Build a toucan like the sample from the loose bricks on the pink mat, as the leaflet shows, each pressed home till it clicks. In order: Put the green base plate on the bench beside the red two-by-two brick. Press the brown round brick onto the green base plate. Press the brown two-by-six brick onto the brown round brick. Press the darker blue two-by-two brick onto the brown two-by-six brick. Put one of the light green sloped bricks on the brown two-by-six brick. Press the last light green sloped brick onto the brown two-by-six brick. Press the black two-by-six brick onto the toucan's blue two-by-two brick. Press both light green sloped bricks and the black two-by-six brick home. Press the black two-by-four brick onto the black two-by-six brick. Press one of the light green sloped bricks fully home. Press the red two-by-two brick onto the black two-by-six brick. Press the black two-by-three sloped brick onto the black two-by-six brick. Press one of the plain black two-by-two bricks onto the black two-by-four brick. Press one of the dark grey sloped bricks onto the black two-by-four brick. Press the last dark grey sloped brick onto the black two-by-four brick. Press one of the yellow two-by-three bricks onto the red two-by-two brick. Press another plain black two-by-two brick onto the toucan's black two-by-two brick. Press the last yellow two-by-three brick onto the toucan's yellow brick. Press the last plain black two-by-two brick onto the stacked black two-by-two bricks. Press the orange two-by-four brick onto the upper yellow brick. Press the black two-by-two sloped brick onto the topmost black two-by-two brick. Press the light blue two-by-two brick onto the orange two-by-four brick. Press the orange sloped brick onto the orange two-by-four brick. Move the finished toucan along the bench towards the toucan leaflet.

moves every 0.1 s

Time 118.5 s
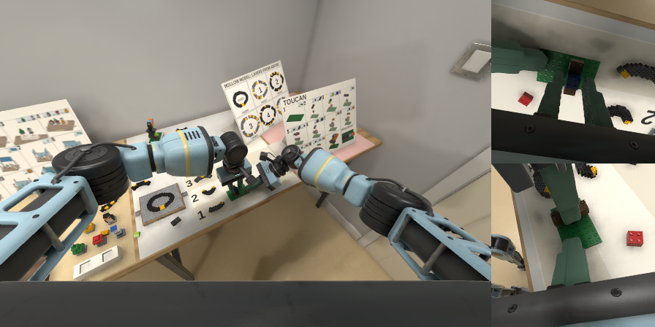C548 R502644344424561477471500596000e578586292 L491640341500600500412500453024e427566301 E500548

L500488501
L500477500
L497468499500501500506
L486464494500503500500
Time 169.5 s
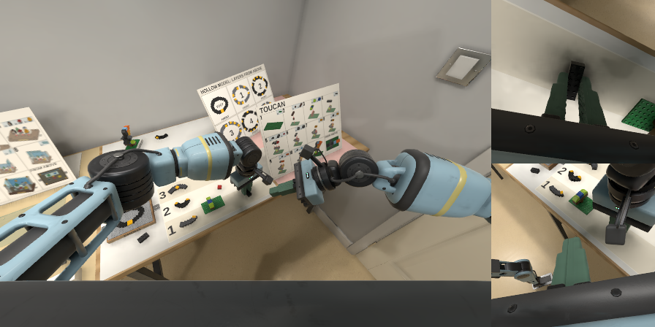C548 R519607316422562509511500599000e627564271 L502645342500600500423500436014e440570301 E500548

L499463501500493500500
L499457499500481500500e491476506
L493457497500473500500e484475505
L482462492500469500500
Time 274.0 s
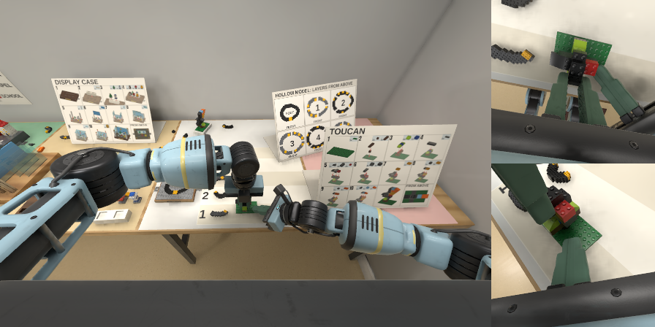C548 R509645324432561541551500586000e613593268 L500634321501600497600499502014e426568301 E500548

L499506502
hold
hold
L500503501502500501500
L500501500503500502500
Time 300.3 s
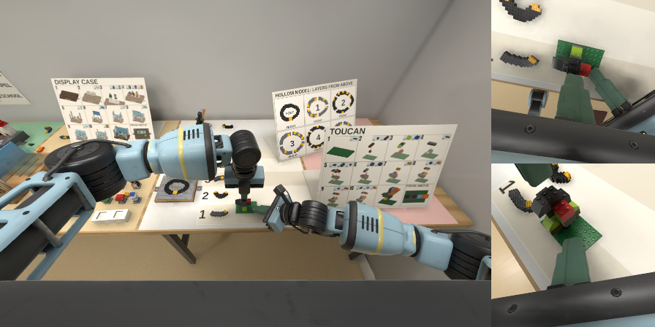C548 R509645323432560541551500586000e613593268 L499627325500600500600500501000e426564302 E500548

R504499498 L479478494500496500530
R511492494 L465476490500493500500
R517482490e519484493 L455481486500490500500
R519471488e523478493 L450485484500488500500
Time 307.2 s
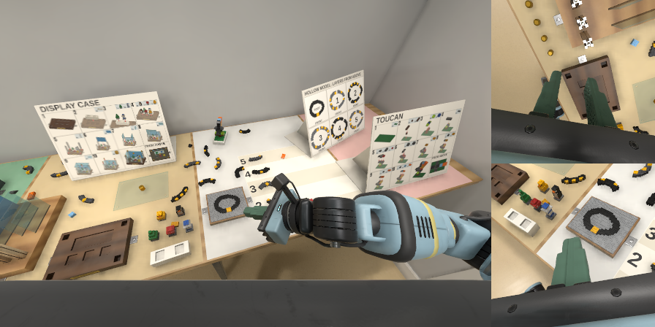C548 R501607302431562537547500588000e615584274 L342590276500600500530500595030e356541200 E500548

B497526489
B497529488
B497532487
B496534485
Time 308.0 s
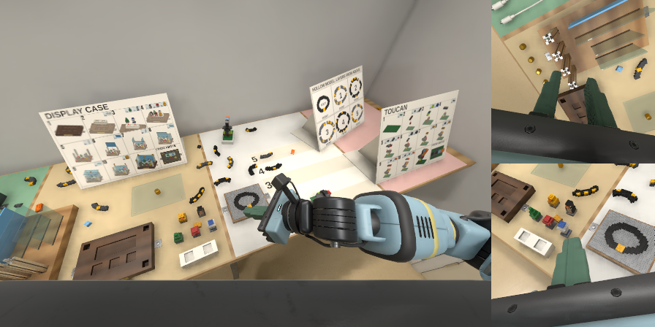C548 R501607302431562537547500588000e615584274 L342590276500600500530500595030e356541200 E500548

B496538484
B496538484
B496537484
B496535485
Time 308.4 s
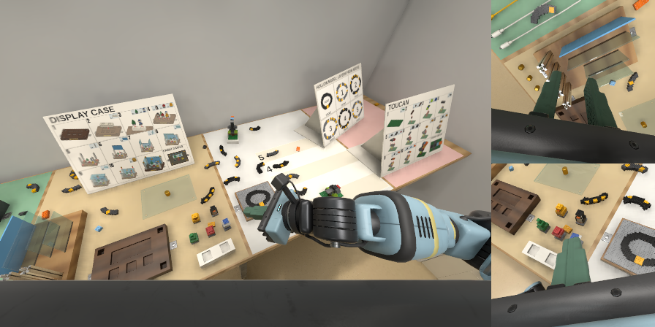C548 R501607302431562537547500588000e615584274 L342590276500600500530500595030e356541200 E500548

B496533486
B497531487
B497528488
B497525489
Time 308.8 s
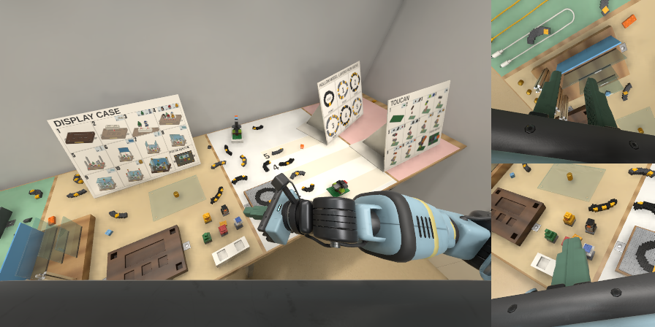C548 R502607302431562537547500588000e615584274 L342590276500600500530500595030e357541200 E500548

B497522491
B498519492
B499515494
B499510496
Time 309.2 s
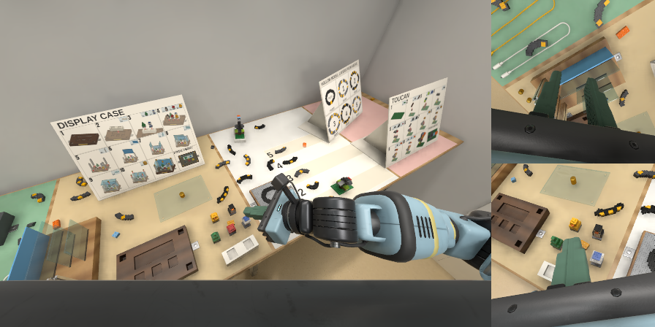C548 R502607302431562537547500588000e616584274 L342590277500600500530500595030e357541201 E500548

B499506497
hold
hold
hold
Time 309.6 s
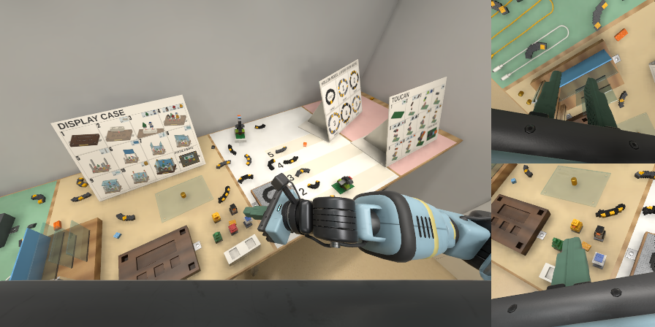C548 R501607302431562537547500588000e615584274 L342590277500600500530500595030e356541201 E500548

hold
hold
L499502501500501500500
R500500498 L493509510500507500500
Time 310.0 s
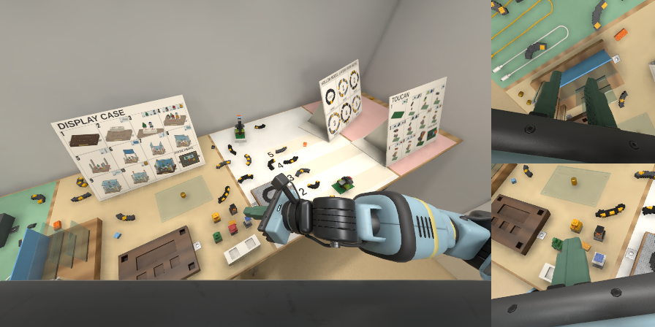C548 R501607302431562537547500588000e615584274 L341591277500600500532500595030e356541201 E500548

R500500497 L485518520500514500500
R499500498 L478526528500519500500
L475530532500522500500
L474532534500524500500
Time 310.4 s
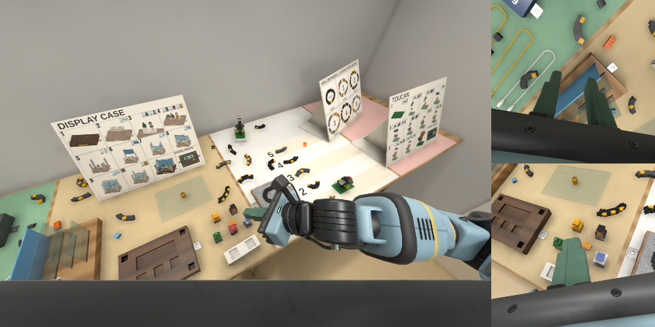C548 R501607301431562537547500588000e615584273 L332602289500600500558500582030e354543213 E500548

L474533534500524500500
L475535533500524500500
L476538531501525501500
L479541527501525501500
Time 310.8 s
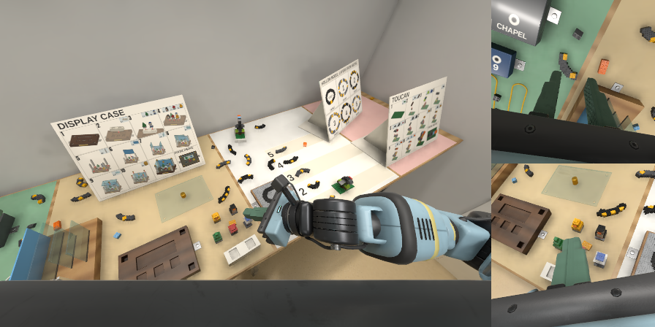C548 R501607301431562537547500588000e615584273 L321618303500600500583500555030e355548233 E500548

L483543521500523500500
L490537514500519500500
L495527506501513501500
L498514501501507501500
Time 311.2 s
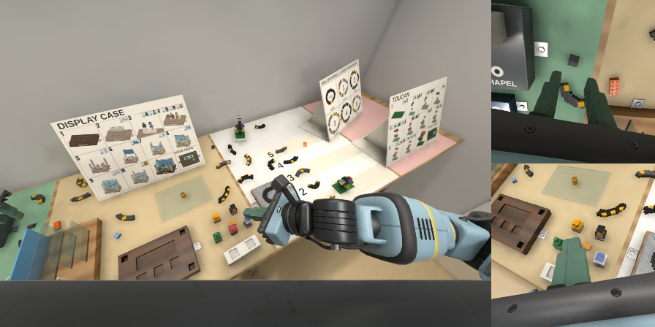C548 R501607301431562537547500588000e615584273 L317632308500600500594500533030e358555246 E500548

L499505500
hold
hold
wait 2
L500499500
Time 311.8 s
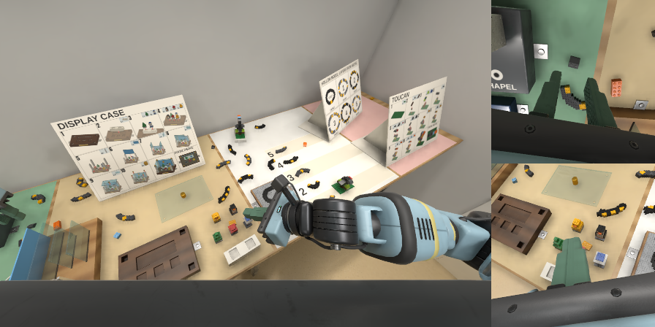C548 R501607301431562537547500588000e615584274 L317633308500600500595500532030e358555246 E500548

L500498500
hold
hold
hold
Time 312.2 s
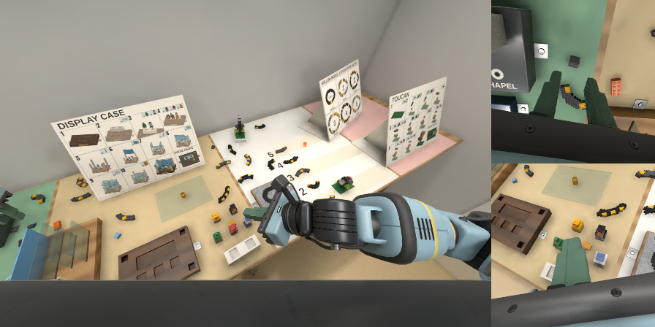C548 R501607301431562537547500588000e615584274 L317632308500600500595500532030e358555246 E500548

L500512502500502500500
L499523504500503500500
L499527505500503500500
L498523504
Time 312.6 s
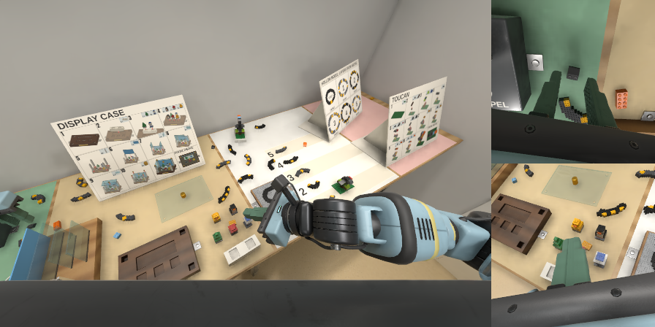C548 R501607301431562537547500588000e615584273 L317641309500600500596500529030e360559251 E500548

L499520502500501500500
L500517500
L500511500
hold
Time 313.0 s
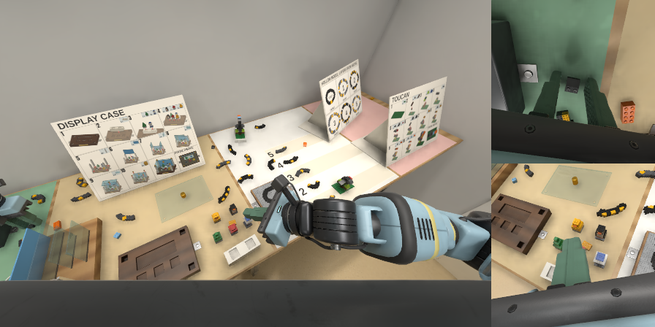C548 R501607301431562537547500588000e615584274 L317648310500600500596500528030e363564255 E500548

hold
hold
L500500500500500500470
hold
hold
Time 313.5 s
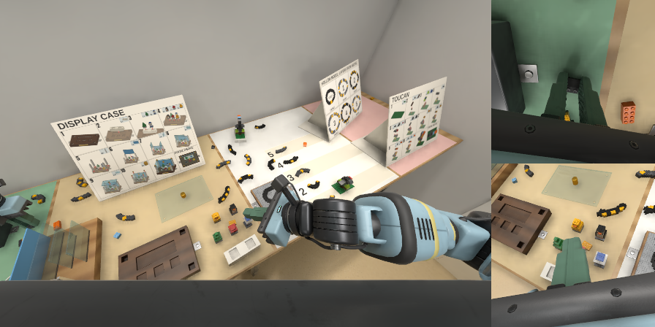C548 R501607301431562537547500588000e615584274 L317647310500600500596500529015e363564255 E500548

hold
R506500496500496500500 L500492499e496491497
R518501490500488499500 L500477499
R528501485499483498500 L500464500
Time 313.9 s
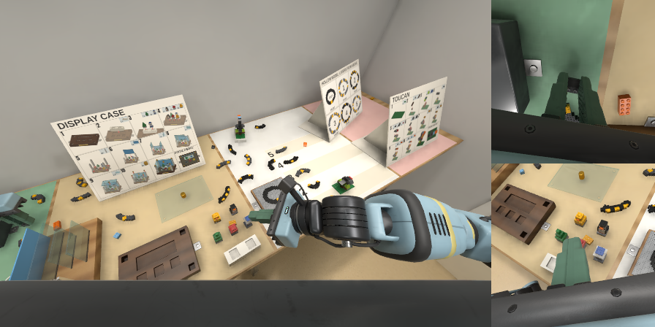C548 R506608298428563529537499593000e620580271 L317641310500600500596500529014e362560253 E500548

R531500482499480499500e534458483 L501459500500501500500
R531500482500480500500e531459481 L501459500
R528500485500483501500 L500455500500501500500
R522500488500486502500 L501450500499502500500
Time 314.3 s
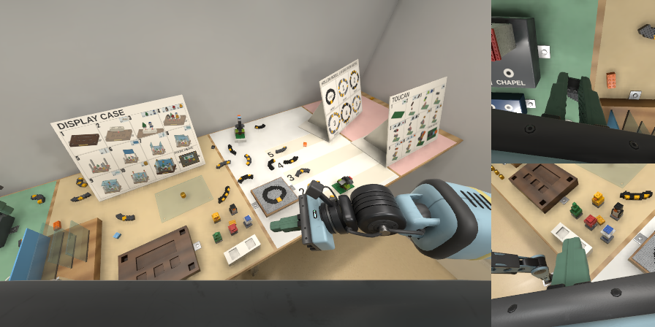C548 R517608291423563510513500599000e633565263 L317624310500600500596500527014e358552246 E500548

R513499493500491502500 L508448499499502499500
R505500497 L518452499500502499500
R501500500500499500500 L531463498500502500500
L543475497500502500500
